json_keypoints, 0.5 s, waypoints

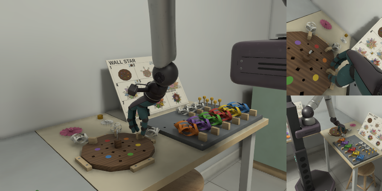R 491 115 33, 0 0 -100, 100 0 0, 24, tips 15 27 125, 24 66 125, 6 67 125, -10 40 60, -22 40 54. Base. Camera -92 581 339, 74 -62 -24, -65 -76 -3
{"arm": {"points": [491.4, 114.9, 153.3, 469.1, 115.5, 33.3, 513.6, 115.2, 33.3], "thumb": [14.5, 27.0, 124.6], "index": [23.6, 66.2, 125.4], "middle": [6.1, 66.7, 125.5], "ring": [-10.0, 39.7, 59.5], "little": [-22.2, 40.4, 54.2]}, "base": [0.0, 0.0, 0.000]}

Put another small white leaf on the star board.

{"arm": {"points": [495.2, 47.1, 207.6, 474.0, 39.6, 87.6, 516.2, 54.4, 87.6], "thumb": [14.4, 26.4, 124.6], "index": [23.7, 67.2, 125.5], "middle": [6.1, 67.3, 125.6], "ring": [-9.9, 40.0, 64.8], "little": [-21.0, 39.1, 59.1]}, "base": [0.0, -0.1, 0.000]}
